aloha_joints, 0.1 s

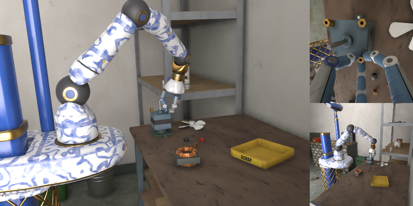R joints 8 38 38 98 -8 57 59, 460 215 117, -21 20 -96, 84 -46 -28, 8, tips 0 -13 147, 10 6 145, -11 6 146. Torso joints 513. Base. Camera 117 -959 420, 22 95 -21, 97 -24 -5
[0.131, 0.660, 0.663, 1.707, -0.136, 1.000, 1.032, 0.06, 0.000, -0.013, 0.147, 0.010, 0.006, 0.145, -0.011, 0.006, 0.146, 0.513, 0.000, 0.000, 0.000]

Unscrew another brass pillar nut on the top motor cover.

[0.216, 0.705, 0.791, 1.708, -0.240, 1.012, 0.581, 0.00, 0.000, -0.001, 0.141, 0.000, -0.001, 0.139, 0.002, -0.002, 0.139, 0.513, 0.000, 0.000, 0.000]
